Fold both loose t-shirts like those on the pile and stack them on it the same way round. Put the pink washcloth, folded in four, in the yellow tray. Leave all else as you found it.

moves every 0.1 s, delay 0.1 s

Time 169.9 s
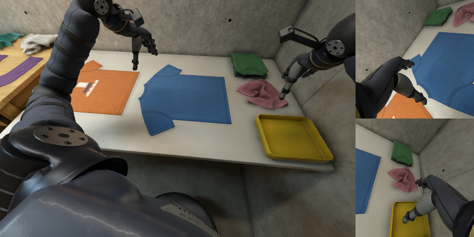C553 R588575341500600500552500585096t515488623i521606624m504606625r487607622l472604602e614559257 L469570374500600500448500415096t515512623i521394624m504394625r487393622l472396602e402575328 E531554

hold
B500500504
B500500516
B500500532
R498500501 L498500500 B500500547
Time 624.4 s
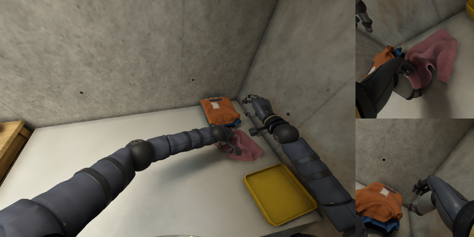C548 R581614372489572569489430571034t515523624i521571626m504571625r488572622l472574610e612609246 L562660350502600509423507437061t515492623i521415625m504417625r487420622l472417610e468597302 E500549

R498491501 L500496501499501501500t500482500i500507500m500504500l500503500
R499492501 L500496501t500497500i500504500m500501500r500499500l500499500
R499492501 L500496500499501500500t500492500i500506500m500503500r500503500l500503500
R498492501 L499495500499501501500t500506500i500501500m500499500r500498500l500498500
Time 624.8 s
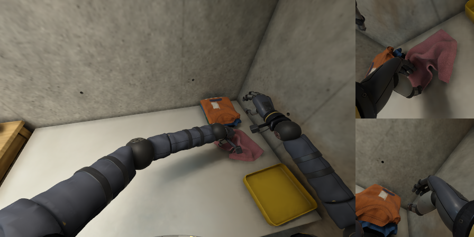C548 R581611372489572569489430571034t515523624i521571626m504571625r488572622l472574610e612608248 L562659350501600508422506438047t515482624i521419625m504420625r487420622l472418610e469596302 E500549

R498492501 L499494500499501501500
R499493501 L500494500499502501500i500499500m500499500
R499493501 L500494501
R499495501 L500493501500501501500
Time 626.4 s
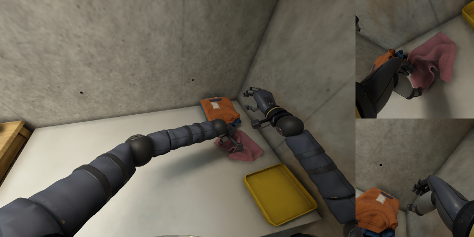C548 R580606373489572569489430571034t515523624i521571626m504571625r488572622l472574610e613607249 L561655350499600507419503441051t515486624i521420625m504420625r487419622l472417610e469593304 E500549

L500503500504515502500
L499504500503513502500
L500505500502511501500
L500506499501508500500
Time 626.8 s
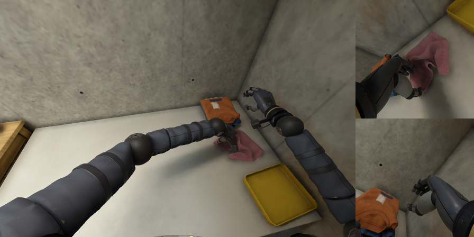C548 R580606373489572569489430571034t515523624i521571626m504571625r488572622l472574610e613607249 L561656350498599512409503459051t515486624i521420625m504420625r487419622l472417610e469593304 E500549

L500507499501505500500
L500508500500504500500
L500509500500503500500
L500509500
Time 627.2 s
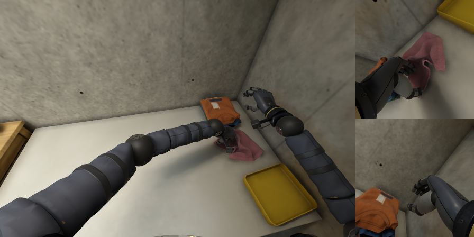C548 R580606373489572569489430571034t515523624i521571626m504571625r488572622l472574610e613607249 L561660351499599513406503467051t515486624i521420625m504420625r487419622l472417610e470593303 E500549

L500506499
hold
Lt500500501
L499502500m500500501
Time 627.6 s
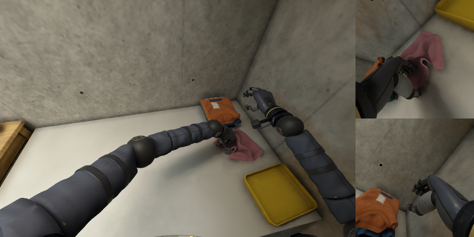C548 R580606373489572569489430571034t515523624i521571626m504571625r488572622l472574610e613608249 L562661350499599513405503468051t515486624i521420625m504420625r487419622l472417610e470594303 E500549

Lt500495500i500504500m500504500r500504500l500503500
Lt500488500i500512500m500512500r500512500l500511500
Li500512500m500512500r500512500
Lt501489500i500512500m500512500r500512500l501510499
Lt501489500i500508500m500510500r500505500l501511500
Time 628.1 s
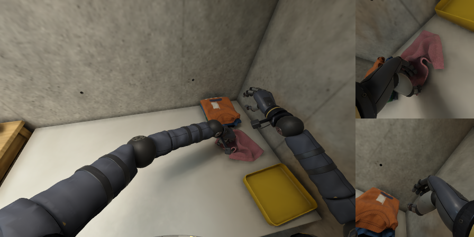C548 R580606373489572569489430571034t515523624i521571626m504571625r488572622l472574610e613608250 L562661351499599513405503468029t514476624i521432625m504432625r487432622l472429609e470594303 E500549

Lm500505500r500505500l500505500
Lt501496500i500505500m500504500r500505500l500505500
Li500502500m500501500r500507500l500505500
Lt502486496i500508498m500505499r500508500l500507500
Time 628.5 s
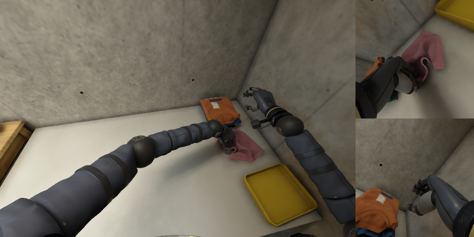C548 R580606373489572569489430571034t515523624i521571626m504571625r488572622l472574610e613608250 L562661351499599513405503468016t514469625i521438626m504439625r487438622l472437609e470594303 E500549

Lt503474490i499514495m500508497l500506500
Lt503475490i499514495m500508497r500504500
Lt502485494i500510497m500505498r500503500l500503500
Lt501491497i500507498m501503499
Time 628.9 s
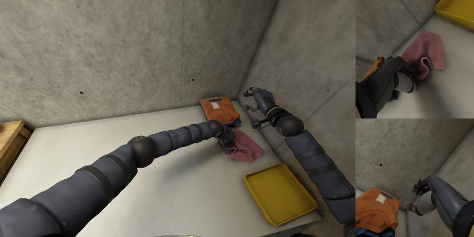C548 R580606373489572569489430571034t515523624i521571626m504571625r488572622l472574610e613607249 L561662350499599513406503467004t515461622i520442625m504442624r487444622l472443609e470594303 E500549

Lt501495499i500505499
Lt500497499i500504499m500502500r500502499l500501500
Lt500499500i500503499
Lt500499500l500501500
Lt500501501i500501500m500501500
L499499500
L499496499t500501500r500501500
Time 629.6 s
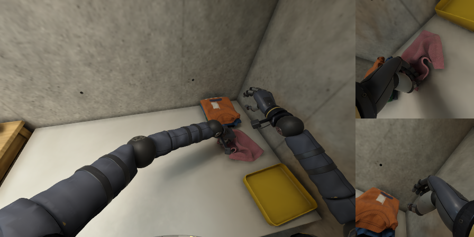C548 R580606373489572569489430571034t515523624i521571626m504571625r488572622l472574610e613608249 L561661350499599513406503467007t515464624i521442625m504442625r487447621l472445609e470594303 E500549

L498495499m500502500l500501500
L498494499r500501500
L498494500
L497494499
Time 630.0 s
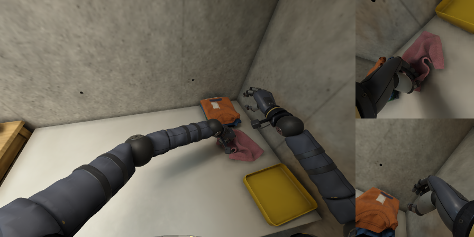C548 R580606373489572569489430571034t515523624i521571626m504571625r488572622l472574610e613607249 L561659350499599513406503467007t515465624i521442625m504444626r487448621l472446609e468594304 E500549

L496495499
L495496498e492497505
L493497497500499500500
L491497497500498500500
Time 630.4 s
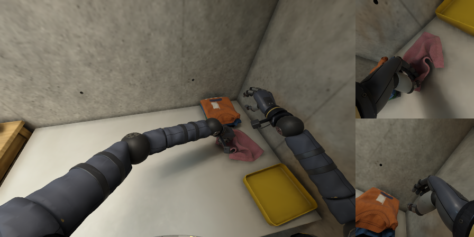C548 R580606373489572569489430571034t515523624i521571626m504571625r488572622l472574610e613607249 L558657349499599513406503467007t515465624i521442625m504444626r487448621l472446609e464593306 E500549

L489497496499498500500
L487497496499497500500
L487497495500497500500
L487498495500497500500
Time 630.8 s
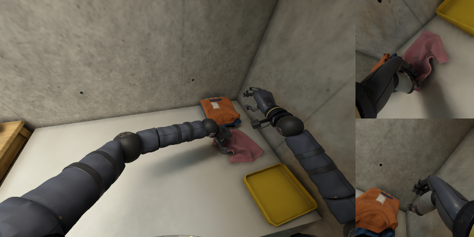C548 R580606373489572569489430571034t515523624i521571626m504571625r488572622l472574610e613607249 L553656348498599512407503463007t515465624i521442625m504444626r487448621l472446609e457594307 E500549

L491499497
hold
hold
L501500500
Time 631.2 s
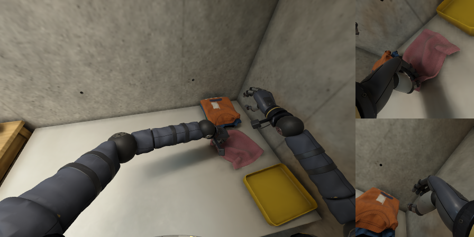C548 R580606373489572569489430571034t515523624i521571626m504571625r488572622l472574610e613607249 L551656347498599512408503461007t515465624i521442625m504444626r487448621l472446609e455595307 E500549

hold
hold
L493500498500499500500
L486500497500498500500
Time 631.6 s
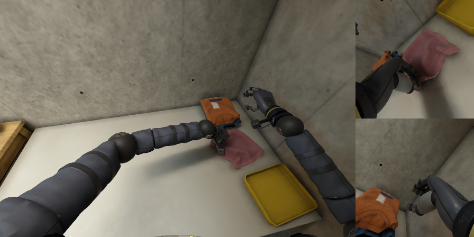C548 R580606373489572569489430571034t515523624i521571626m504571625r488572622l472574610e613607249 L550656347498599512408503461007t515465624i521442625m504444626r487448621l472446609e454595307 E500549

L482501497500498500500
L482501497
L482501496500499500500
L482501496500498500500
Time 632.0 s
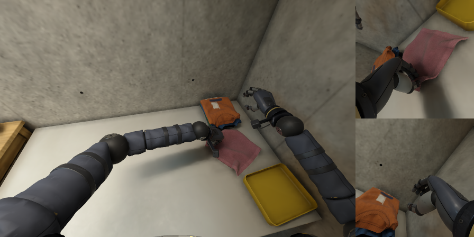C548 R580606373489572569489430571034t515523624i521571626m504571625r488572622l472574610e613607249 L543656345498599512409503459007t515465624i521442625m504444626r487448621l472446609e445597307 E500549

L483501496
L483500497500499500500e483499500
L482500497500498500500e482499500
L481500497
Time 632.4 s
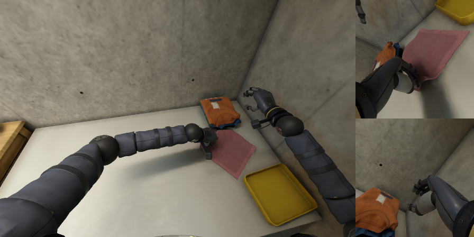C548 R580606373489572569489430571034t515523624i521571626m504571625r488572622l472574610e613607249 L535656344498599513410504457007t515465624i521442625m504444626r487448621l472446609e437598306 E500549

L481501496
L482500496500499501500
L482500496
L482500496499499500500
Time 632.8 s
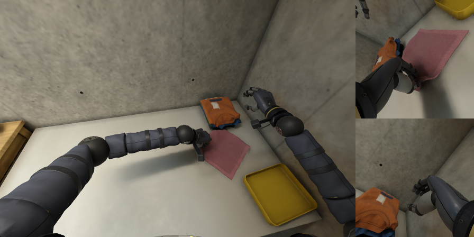C548 R580606373489572569489430571034t515523624i521571626m504571625r488572622l472574610e613607249 L527656342497599513411503455007t515465624i521442625m504444626r487448621l472446609e430598305 E500549

L481500496
L481500496500499500500
L481500496
L481500497500499500500
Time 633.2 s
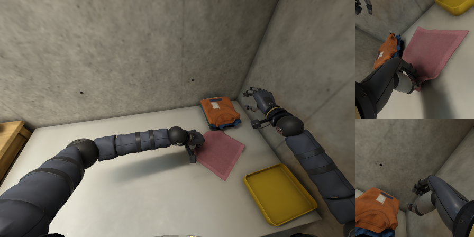C548 R580606373489572569489430571034t515523624i521571626m504571625r488572622l472574610e613607249 L519656341497599512411503454007t515465624i521442625m504444626r487448621l472446609e422598303 E500549

L480500497
L480500497
L480500497
L480500497500499500500
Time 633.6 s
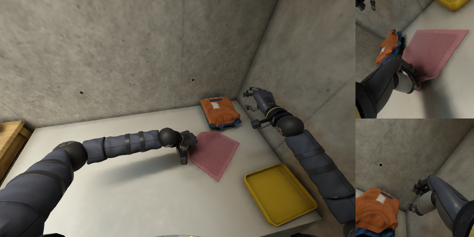C548 R580606373489572569489430571034t515523624i521571626m504571625r488572622l472574610e613607249 L510656339497599512411503454007t515465624i521442625m504444626r487448621l472446609e414598300 E500549

L480500497e482495495
L480500497e482493495
L480499497
L479500497500499500500
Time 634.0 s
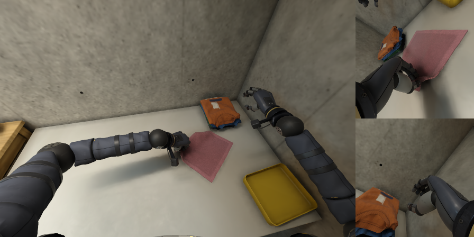C548 R580606373489572569489430571034t515523624i521571626m504571625r488572622l472574610e613608249 L501656338497599512412503453007t515465624i521442625m504444626r487448621l472446609e406596298 E500549

L479500497
L479500498
L479500498
L479500498
